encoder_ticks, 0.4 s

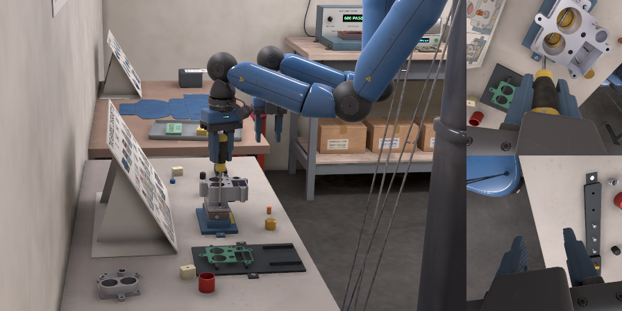R joints 0 -11 121 0 -110 -90, 359 -215 177, 0 0 -100, 100 0 0, 46. L joints -23 22 85 0 -107 -47, 525 28 199, 0 0 -100, -94 -35 0, 28. Torso joints 845. Base. Camera 749 1764 746, -14 -94 -30, -99 14 2
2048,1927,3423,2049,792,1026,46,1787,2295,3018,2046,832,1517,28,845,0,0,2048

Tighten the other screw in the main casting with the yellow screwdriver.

2048,1927,3423,2049,792,1026,46,1788,2290,3022,2047,834,889,0,845,0,0,2048
